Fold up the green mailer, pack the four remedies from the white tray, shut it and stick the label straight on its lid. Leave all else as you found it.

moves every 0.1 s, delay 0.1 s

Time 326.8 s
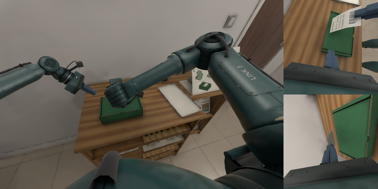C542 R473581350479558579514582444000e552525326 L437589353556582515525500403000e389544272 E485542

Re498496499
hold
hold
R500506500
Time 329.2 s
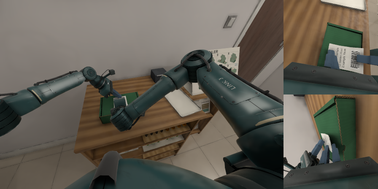C541 R474600343479557579514582445013e547536327 L469604362556582515525500403000e407551286 E485542

R502499492
R503500489
R503499488
R503499489
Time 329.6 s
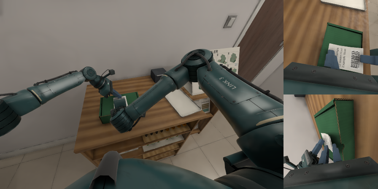C542 R475599340479557579514582445013e547536327 L469604362556582515525500403000e407551286 E485542

R503500489
R503500489
R502500489
R501500494
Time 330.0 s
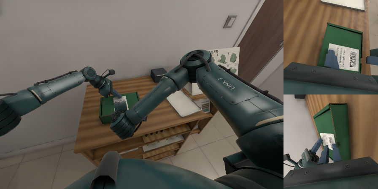C542 R477599334479557579514582445013e546536327 L469604362556582515525500403000e407551286 E485542

hold
hold
R500487501500499499500 L497496499500500500518
R500475502499498497500 L493489497500500500524
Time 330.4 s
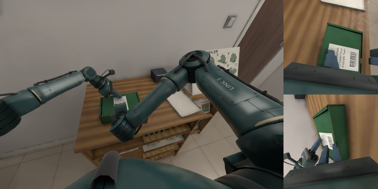C542 R477599333479557579514582445013e546537327 L469604362556582515525500403000e407551286 E485542

R500480502499498497500 L493487496500500499500
R500492501499498498503 L493491494501500498538
R500500503499496496500 L488496489502500495500e480500486
R499501504499493493503 L481497481503500492540
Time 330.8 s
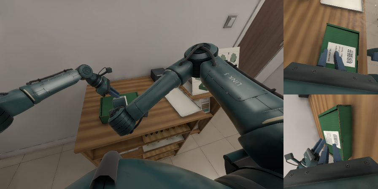C542 R477592334479559578519581444016e548531327 L466600360557581515525500403026e403550283 E485542

R498502507497488488500 L476498476504500490538
R499503510495484482503 L476498475505501490540
R500503513495481480500 L481499480504501491533
R499503512495480480503 L488501487502500494527
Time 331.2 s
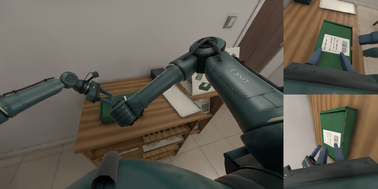C542 R476593338478568570547570447022e552524326 L456600350568570520525504403067e388555268 E485542

R500503512495480480500 L494502493
R500503512495481480503 L497502498500500499524
R500503513495481480500 L499506499
R499503513495481480500 L500510499
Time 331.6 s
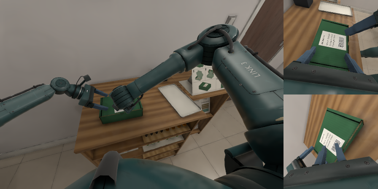C542 R476594343481579558578548461028e552518324 L453600347571567521525504403102e386557266 E485542

R497503518495480482500 L500510500
R495504524495478484500 L500508500
R493505530495477485500 L500507500
R492505532494476486500 L500507500
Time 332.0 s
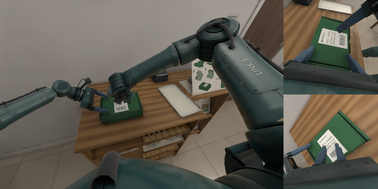C542 R475596352487587547596523485028e549517324 L453604347571567521525503403104e387559266 E485542

R491505534494475486500
R491505532495476487500 L499504500500500500500
R494504523497482491500
R497505513499490495500
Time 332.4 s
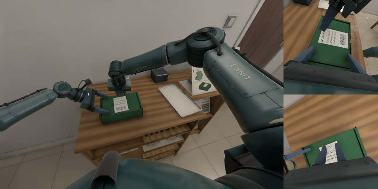C542 R471598365490593535598504518028e544523325 L453605347572566521525504403104e387559265 E485542

R499510507500495497500 L500504499
R499516504
R500515501500499499500
R501511496
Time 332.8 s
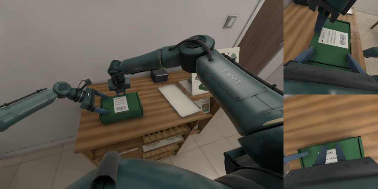C542 R471603368492594533597500525028e541527325 L453605347572566521525504403104e387559265 E485542

R504505486
R507504474
R508505467499500500500
R508505466e509489499
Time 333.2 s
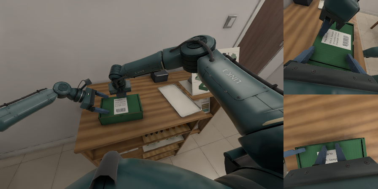C541 R472604361491593535597500525028e545524325 L453605347572566521525504403105e387559266 E485542

R509506466e507489499 Le499497501
R509506466
R509507465
R509507468
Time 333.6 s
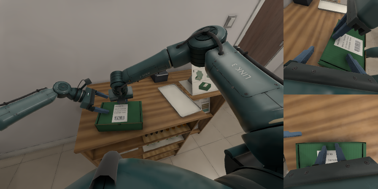C541 R475604350491593535597500524028e547520325 L453604347572566521525503403105e387558266 E485542

R506507477
R502507487
R497507492
R494507492
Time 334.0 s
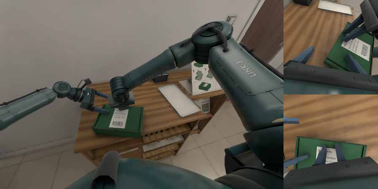C541 R477604342491593535597500525028e548518325 L453604347572566521525503403104e387558266 E485542

R490507492
R489507495
R491507499
R494507503
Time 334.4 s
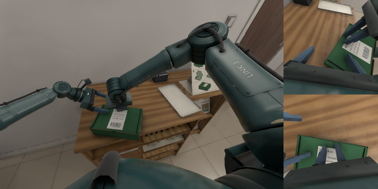C541 R474604340491593535597500525028e545519324 L453604347572566521525503403104e387558266 E485542

R493507514
R492506526
R492506532
R492505534
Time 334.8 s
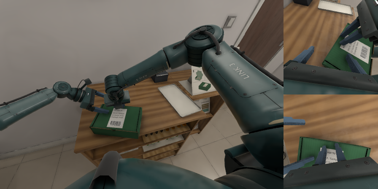C541 R471604346491594533597500525028e543522325 L453604347572566521525503403104e387558266 E485542

R492505534
R492504534
R492504534
R493503532
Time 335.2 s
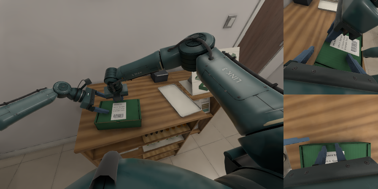C541 R467604359492594532597500525028e539526325 L453605347572566521525503403104e387558266 E485542

R496503521
hold
hold
hold
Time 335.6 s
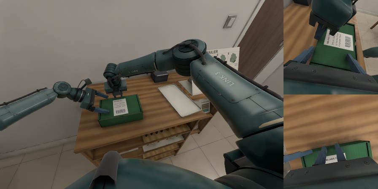C541 R466604366491594533597500525028e537528325 L453605347572566521525503403105e387558266 E485542

R503489503500500500503 L497487498500501501460
R506475502500500500506 L494470496501501503460
R511470499500500502500 L490465493503502506460
R518476494498501503509 L486475488504505510460
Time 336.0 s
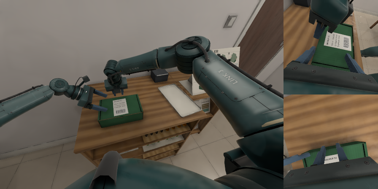C542 R468597366491594533597500525034e542523324 L452596346570568521524505403088e384553264 E485542

R529482492495502505500e539484501 L480481483506507516500
R538485489494502507510e551486500 L475481478508509520492e485472483
R542487487494502508500e556490497 L473480475509510522500
R542487487493501508510 L472480476509510522521
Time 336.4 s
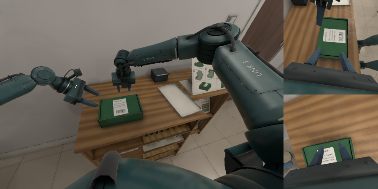C542 R481589362483595527597510523053e562518324 L442587338553582522510519402064e378542257 E485542

R542488488493501508500 L472481477509510522500
R542488488493502508510 L474481479508510521500
R543487487493502508500 L483488486505506514500
R542487487493502508510
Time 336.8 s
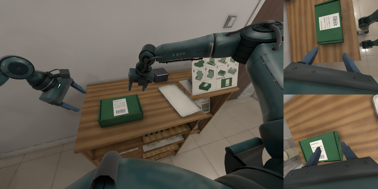C542 R497585357474594520595523519071e581518321 L431579329532591527491531405080e375536250 E485542

R542488488493502507500
R539489489494501507500
R524493493496501505500
R509498497 L500500500
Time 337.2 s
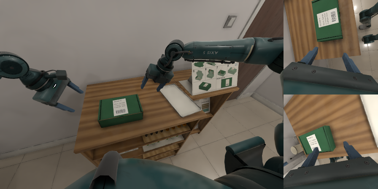C542 R517579352462592512592536514081e604523309 L430579328528592527488532406080e374536249 E485542

hold
hold
R483509493499498494487e479491513
R465517486498496489474e457486525
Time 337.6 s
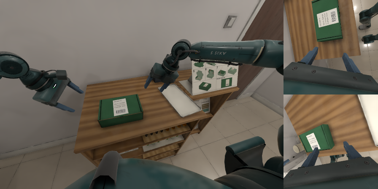C542 R518578351462592511592537513081e604523309 L430579328528592527488532406080e375536249 E485542

R457520483497496486500
R458520483497496486475
R459520482498496487500
R459520482498496487481
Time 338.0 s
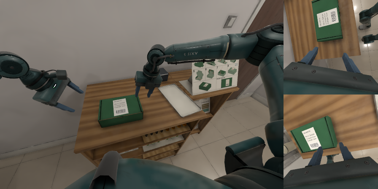C542 R499587343481598504597518519045e576518322 L430579328528592527488532406080e375536250 E485542

R459521483498496488500e437500510
R460523484498496489495
R468528488499497493500
R478531493499499497500
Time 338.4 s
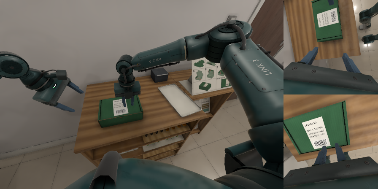C542 R483595337497600501597503523029e556518325 L430579328528592527488532406080e375536250 E485542

R489526497
R496516499
R500507500
R500504500
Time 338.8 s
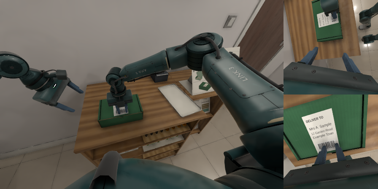C541 R477605335500600500597500524028e546525326 L430578328528592527488532406080e374536250 E485542

R499500500
R496496499
R490495498
R486498497
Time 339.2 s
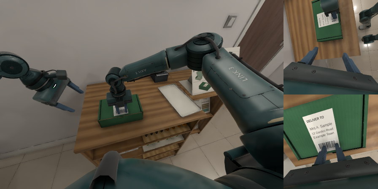C542 R476605335500600500597500524029e546524325 L430579328528592527488532406080e375536249 E485542

R490504497
R497508499
R500507500
hold
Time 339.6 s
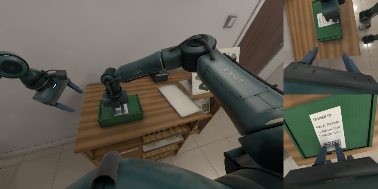C542 R472605334499600500597501524028e542525325 L430578328528592527488532406080e375536250 E485542

R501505500
hold
hold
R503491501500500500505
R506477502500500500513
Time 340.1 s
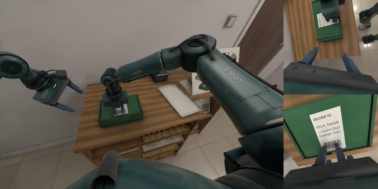C542 R473604334500600500597500524031e543525325 L430579328528592527488532406080e375536249 E485542

R515468504500500502500
R525471505501501503511e533480499
R535476509501502505500e543483498
R541481510501502506510e551489496
